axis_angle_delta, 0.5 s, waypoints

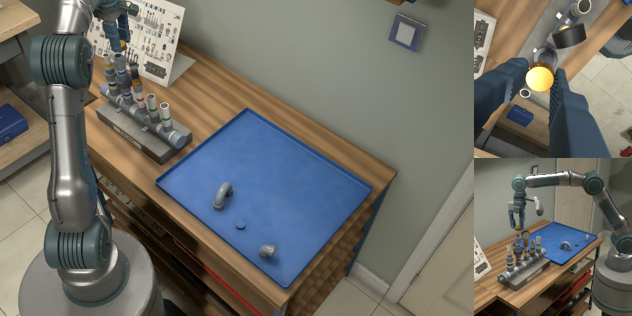R 494 387 341, 0 0 -100, -94 -33 0, 31. Base. Camera -138 -607 1209, 48 40 -78, 65 -76 1

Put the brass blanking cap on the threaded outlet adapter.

position: -0.8 1.4 -1.6; rotation: 0.38 0.02 0.92 0.5; gripper: 0.0
base: 0.0 0.0 0.0
